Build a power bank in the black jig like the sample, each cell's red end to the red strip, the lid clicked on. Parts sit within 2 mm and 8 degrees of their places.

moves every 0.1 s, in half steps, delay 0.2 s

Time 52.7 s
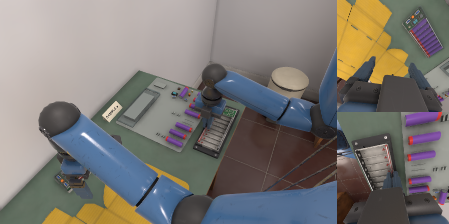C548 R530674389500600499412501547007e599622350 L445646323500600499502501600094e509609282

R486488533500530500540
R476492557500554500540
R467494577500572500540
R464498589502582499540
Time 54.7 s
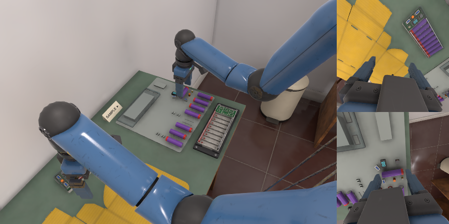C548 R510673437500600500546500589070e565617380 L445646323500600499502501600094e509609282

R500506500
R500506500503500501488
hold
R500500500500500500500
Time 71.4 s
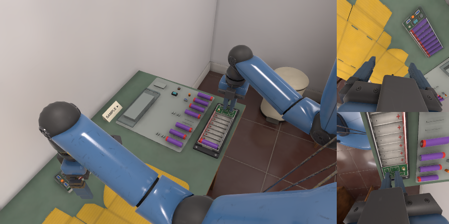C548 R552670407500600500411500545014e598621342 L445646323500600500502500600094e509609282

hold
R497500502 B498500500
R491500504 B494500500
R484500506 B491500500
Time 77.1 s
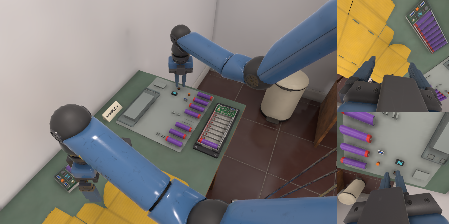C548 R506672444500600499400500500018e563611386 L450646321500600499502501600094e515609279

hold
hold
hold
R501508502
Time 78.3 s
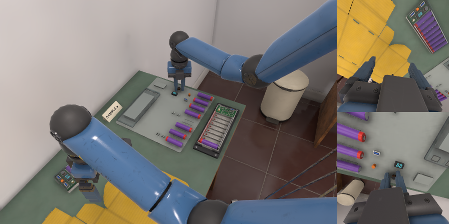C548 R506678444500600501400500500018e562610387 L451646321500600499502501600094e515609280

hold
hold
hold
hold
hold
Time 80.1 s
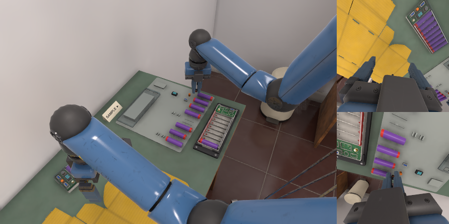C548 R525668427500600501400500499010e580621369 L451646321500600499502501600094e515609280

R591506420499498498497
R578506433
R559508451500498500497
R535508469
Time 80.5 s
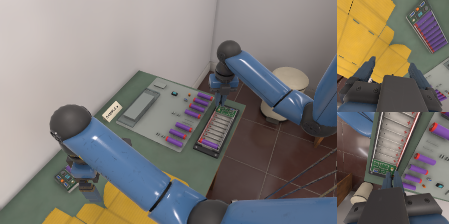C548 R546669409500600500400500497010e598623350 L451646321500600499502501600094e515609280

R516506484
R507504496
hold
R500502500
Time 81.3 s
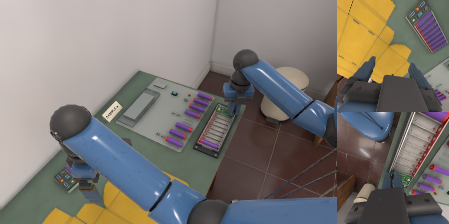C548 R555671401500600500400500497010e606621340 L451646321500600499502501600094e515609280

R499516498
R499514498500498500500
R502510499
R502506499
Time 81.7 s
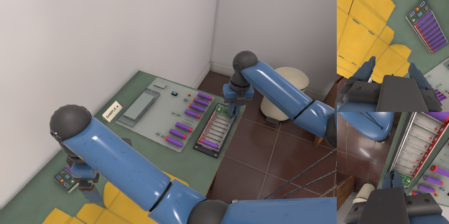C548 R555672401500600500400500496010e606621340 L451646321500600499502501600094e515609280

R500504500
hold
hold
R500500500
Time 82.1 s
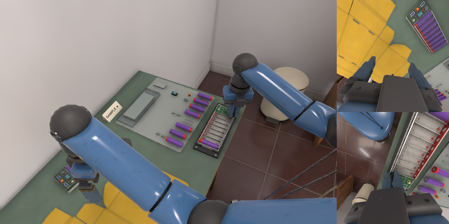C548 R555674401500600500400500495010e606621340 L451646321500600500502500600094e515609280

R500496500
R500494500
R500492500
hold
R500496500500500500497
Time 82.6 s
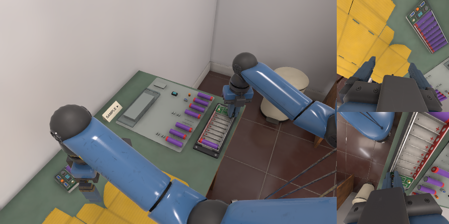C548 R555673401500600500400500495010e606621340 L451646321500600499502501600094e515609280

R500498500500500500497
R500500500500500500497
hold
hold
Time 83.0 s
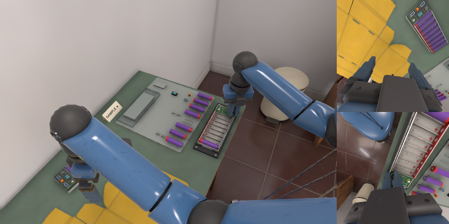C548 R555672401500600500400500495010e606621340 L451646321500600499502501600094e515609280

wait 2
R500502500500502500500
R501504502500504500500
R501506502
R500506500500502500500
R500504500
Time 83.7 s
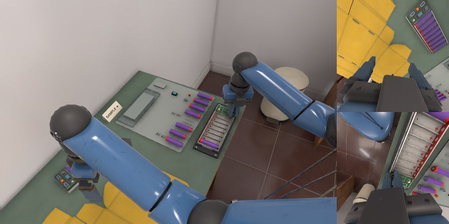C548 R555673401500600500400500497010e606621340 L451646321500600499502501600094e515609280

R500504500
R500502500500500500497
hold
R502500499500500500497
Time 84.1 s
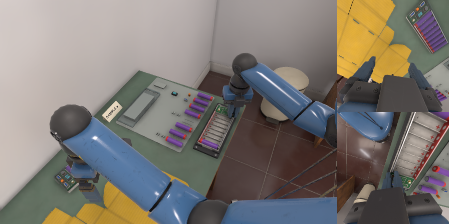C548 R555674401500600500400500497010e606621340 L451646321500600499502501600094e515609280

hold
R500500500500500500497
R500500500500500500497
hold
hold
R502500499500500500510
R502500499500500500504
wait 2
R500492500
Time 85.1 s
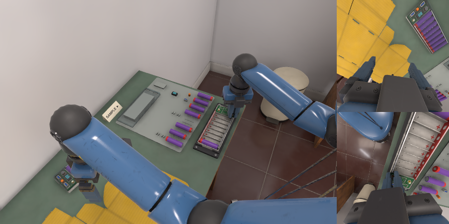C548 R555674401500600500400500497014e606621340 L451646321500600499502501600094e515609280

R500480500
R495476503500504500500
R488482508500510500500
R472488519500530500506
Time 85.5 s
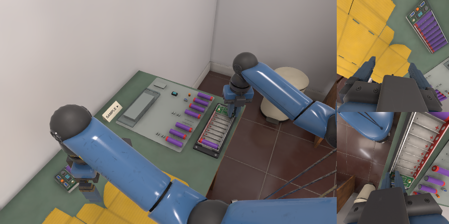C548 R555672401500600500400500497014e606621340 L451646321500600499502501600094e515609280

R448492535500558500500
R427494546500578500500
R416498554500590500500
R412500556500596500500
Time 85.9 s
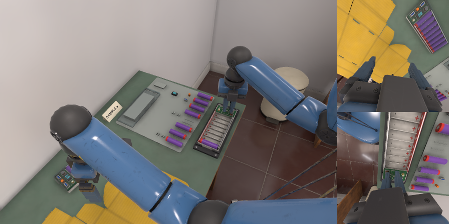C548 R549669406500600500402500522014e601622346 L451646321500600499502501600094e515609280

R414498558500598500500
R414498558501598502500
R412498556501598502500
R412500556501598502500
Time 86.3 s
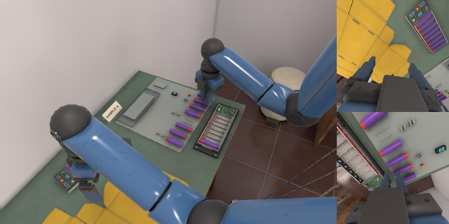C548 R530669418501600500441501581020e586622363 L451646321500600499502501600094e515609280

R415504557501596502500
R424508551501586502500
R437510540501570502500
R457512526501548502500
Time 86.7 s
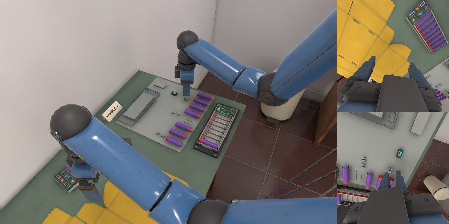C548 R510670431501600500511500599020e569616377 L451646321500600499502501600094e515609279

R478510514501526502500
R492506506501512502500
hold
hold
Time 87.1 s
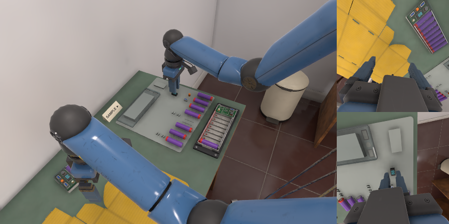C548 R500672437501600500548499588020e560611384 L450646321500600499502501600094e515609280

hold
R500506500498500501500
R500514500
R500516500
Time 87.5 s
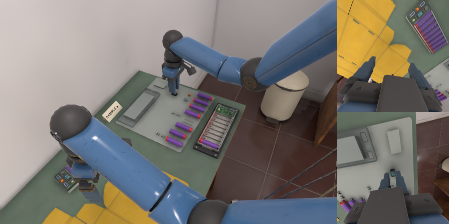C548 R500673437500600500549500587020e560611384 L451646321500600499502501600094e515609280

R500516500
R500514500
R500510500
hold
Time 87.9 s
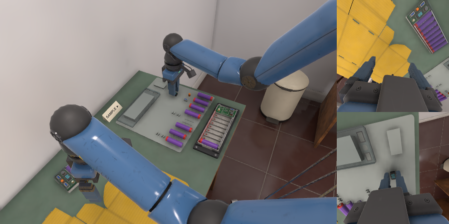C548 R500677437500600500549500587020e560610385 L451646321500600499502501600094e515609280

R502502499500500500489
hold
hold
R500500500
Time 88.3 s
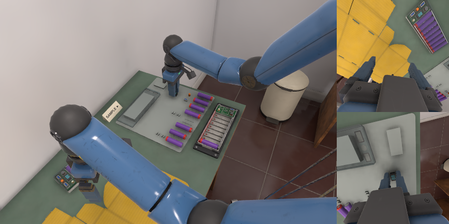C548 R500678437500600500549500587019e559610385 L451646321500600499502501600094e515609280

R500498500
R500492500500500500495
R500484500
R500472500
R502466499500500500504
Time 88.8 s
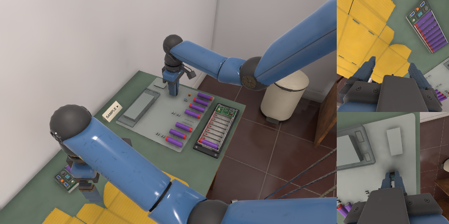C548 R500677437500600500549500587013e559610385 L451646321500600499502501600094e515609280

R508470494
R519476489
R544484473499498498500
R569490456
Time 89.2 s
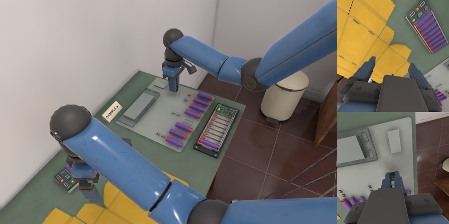C548 R500671437500600500549500587013e560611384 L451646321500600499502501600094e515609280

R584494446
R592498440
R596500438500498500500
R597502440
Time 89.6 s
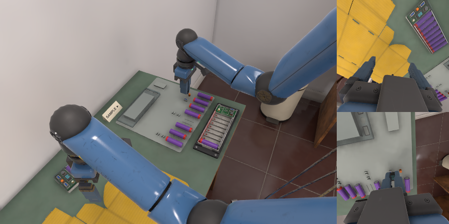C548 R514668428500600500549500587013e572618375 L450646321500600499502501600094e515609280

R594504442
R589504443
R576506452
R558508464
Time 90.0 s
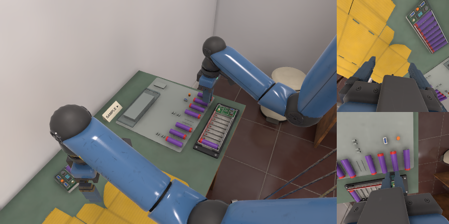C548 R535668415500600500548500588013e590623359 L451646321500600499502501600094e515609280

R535508477499498498500
R517506489
R505504497
R500502500
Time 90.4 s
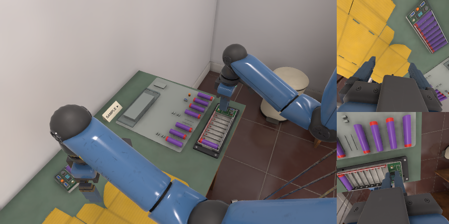C548 R548670407500600500547500588013e600623347 L451646321500600499502501600094e515609280

hold
hold
R501510502
R501518502
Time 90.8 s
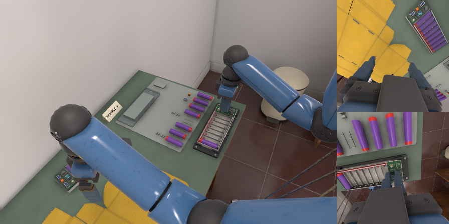C548 R549670406500600499547500588013e600622347 L451646321500600499502501600094e515609280

R500516500
R500510500
R500506500
R500504500
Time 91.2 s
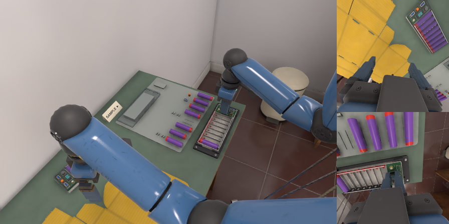C548 R549673406500600499547500588013e601622347 L451646321500600499502501600094e515609280

hold
hold
hold
hold
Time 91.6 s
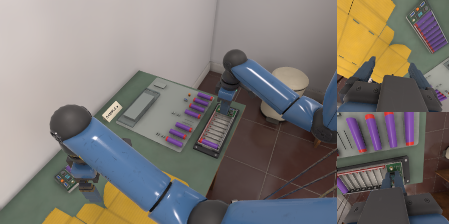C548 R549674406500600499547500588013e601622347 L451646321500600499502501600094e515609280

hold
R500500500500500500510
R500500500500500500504
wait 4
R502494499
R502482499
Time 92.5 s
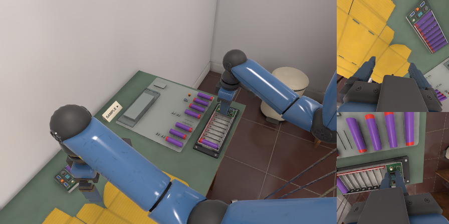C548 R549674407500600499547500588017e601622347 L451646321500600499502501600094e515609280

R498476501500504500500
R492480506500510500500
R479486512500526500504
R461492524500550500500
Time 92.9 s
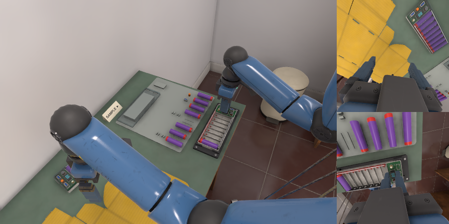C548 R549670407500600499549500587017e600622347 L451646321500600499502501600094e515609280

R446496534500570500500
R435498539500582500500
R431498541500588500500
R431498541501590502500
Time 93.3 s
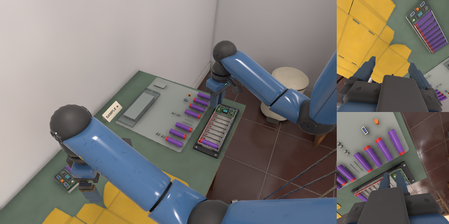C548 R539669412500600500581500559021e594623354 L451646321500600499502501600094e515609280

R431500541501588502500
R434504542500588500500
R439508538500580500500
R451510531501564502500
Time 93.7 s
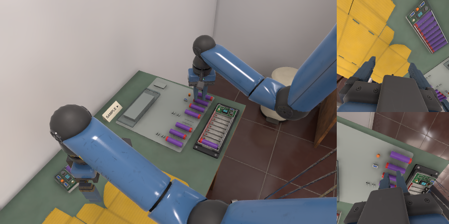C548 R523669422500600500600500495021e582621366 L451646321500600499502501600094e515609280

R466512521501546502500
R481510511501526502500
R491506504501512502500
hold
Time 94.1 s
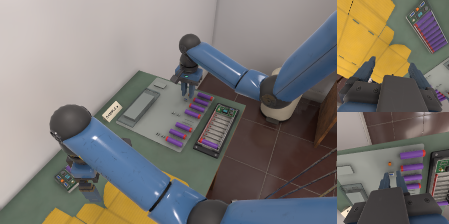C548 R513672428500600500588500453021e573618374 L450646321500600499502501600094e515609280

hold
R500502500500500500500
R500510500
R500520500
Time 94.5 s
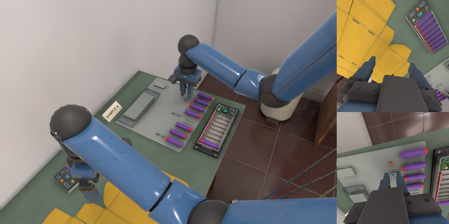C548 R513672428500600500587500451021e572618374 L451646321500600499502501600094e515609280

R500526500
R500518500
R500508500500500500488
hold
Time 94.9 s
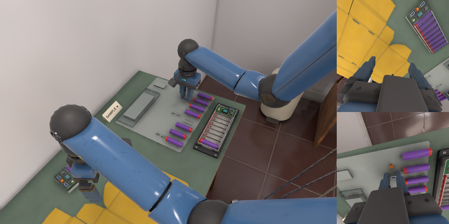C548 R513677428500600500587500450021e572618374 L451646321500600499502501600094e515609280

hold
hold
hold
hold
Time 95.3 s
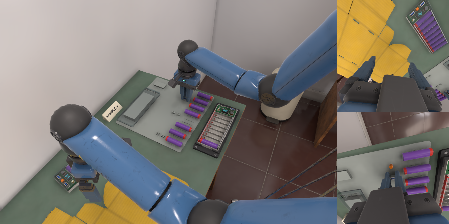C548 R513678428500600500587500450014e572618374 L451646321500600499502501600094e515609280

R500498500500500500495
R500492500
R500482500
R502472499
R503468498
R509470496
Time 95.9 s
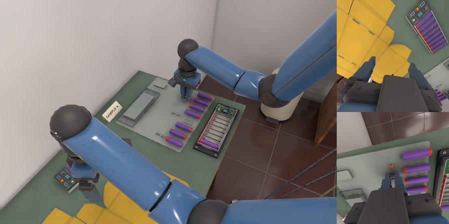C548 R513676428500600500587500450014e572618374 L451646321500600499502501600094e515609280

R522476490
R557484477
R589490464500498500500
R606498458500496500500
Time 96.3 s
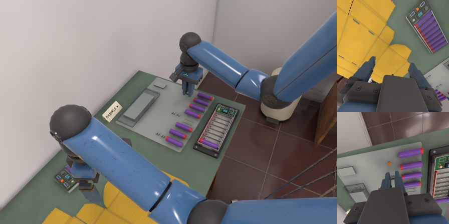C548 R515669427500600500587500450014e574619373 L451646321500600499502501600094e515609280

R610504455
R596506460499498498500
R574508470
R545508482
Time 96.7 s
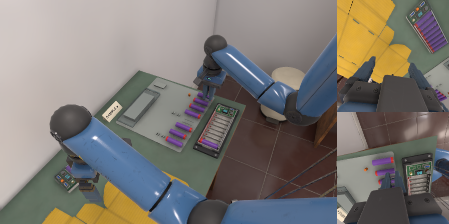C548 R537668418499600500588501452014e590623359 L451646321500600499502501600094e515609280

R521506491
R508504497
R503502501
hold
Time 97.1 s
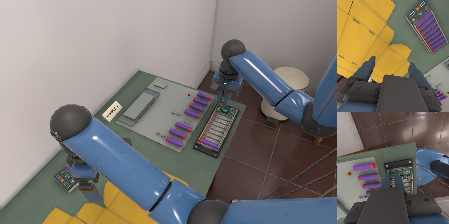C548 R548670414500600500588500453014e596623351 L451646321500600499502501600094e515609280

R500500500
hold
hold
R498510501
R499518503
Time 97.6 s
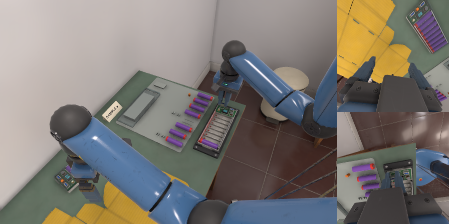C548 R548670414500600500588500453014e596623351 L451646321500600499502501600094e515609280

R501514502
R500508500
R500506500
R500504500
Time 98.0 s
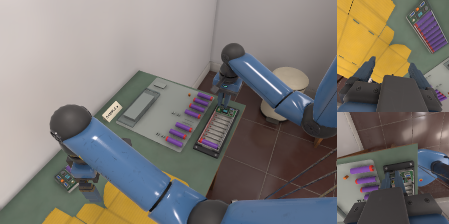C548 R548673414500600500588500452014e596623351 L451646321500600499502501600094e515609280

R500504500
hold
hold
R500500500500500500510
R500500500500500500504
